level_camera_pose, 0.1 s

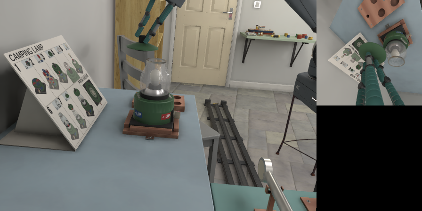R -38 130 1015, -48 88 1, 88 48 3, 29. Camera 406, 2 34 94, 100 -7 0
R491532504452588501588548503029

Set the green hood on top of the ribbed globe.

R494533499453588500588547505024
